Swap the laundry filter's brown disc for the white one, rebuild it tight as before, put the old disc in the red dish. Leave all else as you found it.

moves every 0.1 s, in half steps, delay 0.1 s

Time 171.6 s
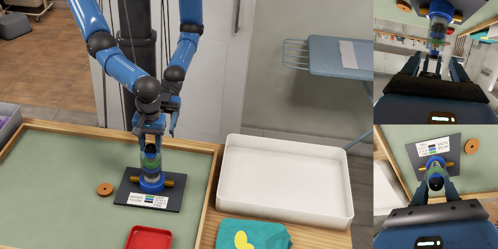C539 R477734510500600500401500512041e433680577 L481735535481534408598501480070e508708667

hold
hold
hold
R500498502500500500500
hold
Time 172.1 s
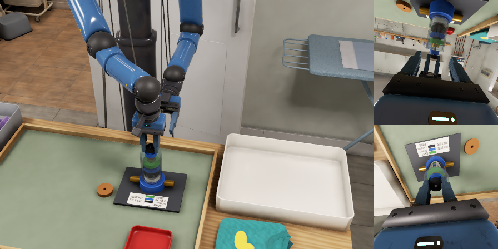C539 R476734510500600500401500513030e433680577 L481735535481534408598501480070e508708667

hold
R500498502500524500500
R500500502500570500500
R500500502500600500500
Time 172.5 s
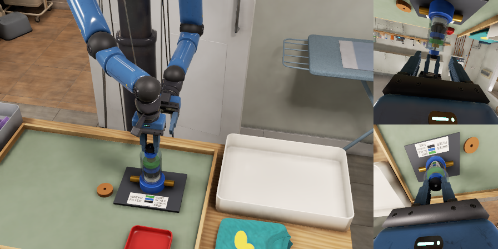C539 R476734510500600500404500527030e433680577 L481735535481534408598501480070e508708667

R500500502500608500500
R500500500500608500500
R500500500500608500500
R502500500500610500500
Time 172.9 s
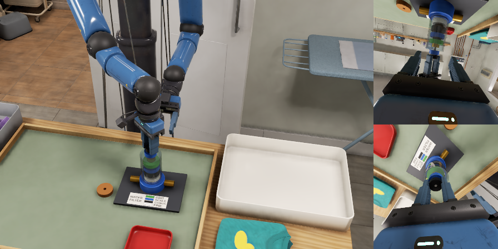C539 R476734510500600500454500589030e433680577 L481735535481534408598501480070e508708667

R502500500500610500500
R502500500498610500500
R502500500498610500500
R500500500500610500500
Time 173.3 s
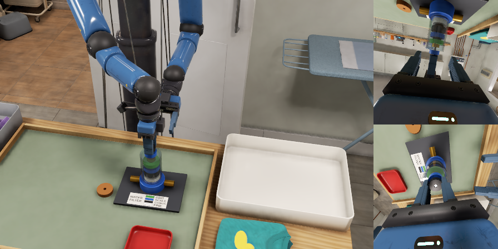C539 R476734510500600500536500593030e433680577 L481735535481534408598501480070e508708667

R500500500500608500500
R500500500498608500500
R500500500498610500500
R500500500500610500500
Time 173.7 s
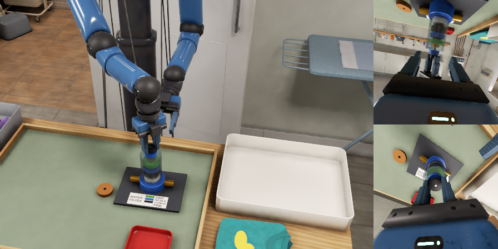C539 R476734510500600500593500536030e433680577 L481735535481534408598501480070e508708667

R500500500500610500500
R500500498498608500500
R500500500500608500500
R500500500500610500500
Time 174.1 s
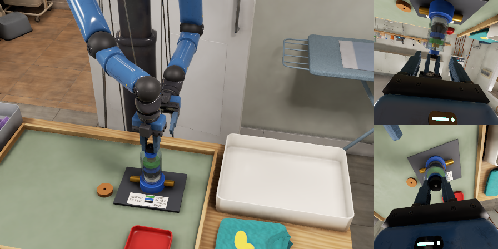C539 R477734510500600500589500455030e433680577 L482735535481534408598501480070e508708667

R500500500500610500500
R500500500500610500500
R500500500500610500500
R500500500500608500500
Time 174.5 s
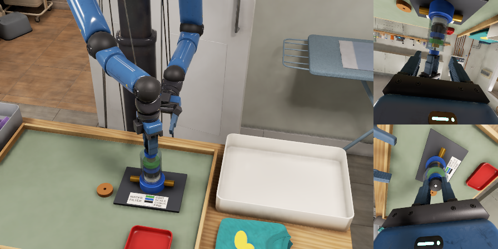C539 R477734510500600500526500403030e433680577 L481735535481534408598501480070e508708667

R500500500500608500500
R498500500500584500500
R500500500500540500500
hold
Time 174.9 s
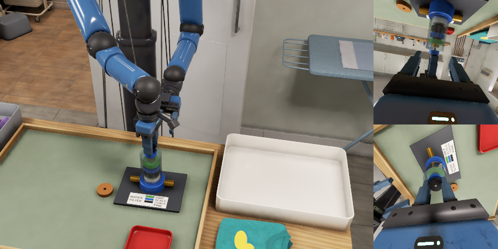C539 R477734510500600500459500409030e433680577 L482735535481534408598501480070e508708667

R500498500500502500500
hold
hold
R500498500500500500511
hold
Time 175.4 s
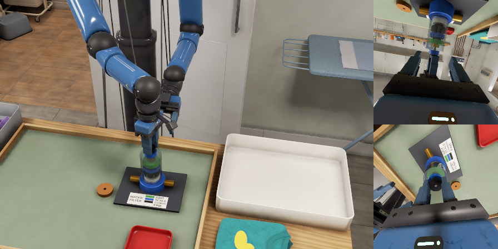C539 R477734510500600500458500409030e433680577 L481735535481534408598501480070e508708667

hold
hold
hold
hold
R498500502500474500500
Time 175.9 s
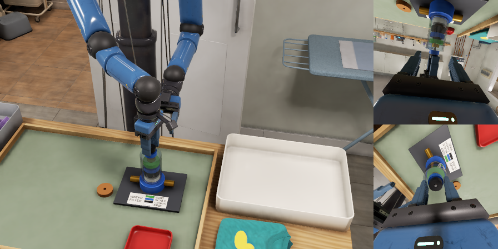C539 R477734510500600500458500409041e433680577 L481735535481534408598501480070e508708667

R498500502500430500500
R500500500500400500500
R500500500500392500500
R500500500500392500500
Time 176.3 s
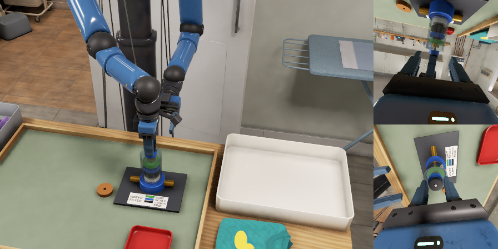C539 R477734510500600500512500401041e433680577 L481735535481534408598501480070e508708667

R500500500500390502500
R500500500500390502500
R500500502500390500500
R500498500500392500500
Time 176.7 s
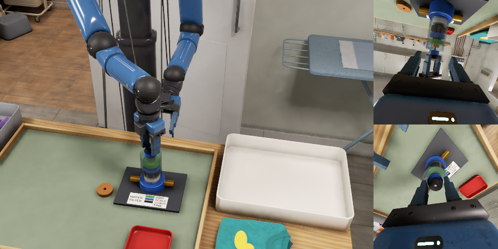C539 R477734510500600500582500443041e433680577 L481735535481534408598501480070e508708667

R500498500500392500500
R500500500502392500500
R500500500502392500500
R500498500500390500500
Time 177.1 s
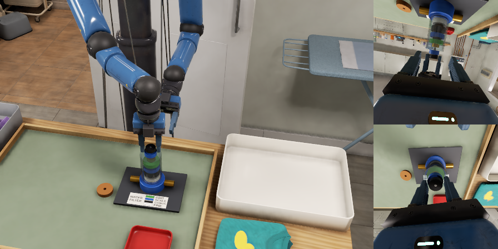C539 R477734510500600500598500522041e433679576 L481735535481534408598501480070e508708667

R500500500500390500500
R500500502500390500500
R500498502500390500500
R500500500500392500500
